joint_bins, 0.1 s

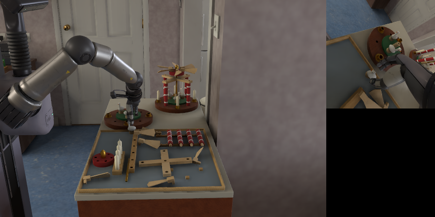R joints 134 -5 42 92 -8 -39 -59, 415 131 55, 3 -25 -97, -14 96 -25, 34, tips 13 16 104, 20 63 105, 5 63 105, -8 34 56. Torso joints 665. Base. Camera 516 -1157 598, 2 94 -35, 100 -3 -1

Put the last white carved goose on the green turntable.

126 128 127 129 127 130 127 109 128 128 128 128 128 128 128 128 128 128 128 128 128 128 128 128
